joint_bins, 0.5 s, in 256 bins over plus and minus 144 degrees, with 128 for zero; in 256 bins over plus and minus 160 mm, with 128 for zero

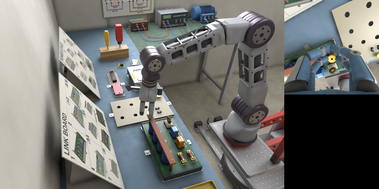R joints 4 12 96 -1 68 107, 829 -37 98, 7 -2 -100, -35 -94 0, 0, tips 18 -7 141, 18 2 139, -18 17 146, -18 -16 146. Torso joints 148. Base. Camera 1037 591 715, -23 -75 -62, -96 29 0

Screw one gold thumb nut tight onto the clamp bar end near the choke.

128 128 128 126 130 174 28 128 114 134 128 146 137 128 147 140 128 110 140 128 128 128 128
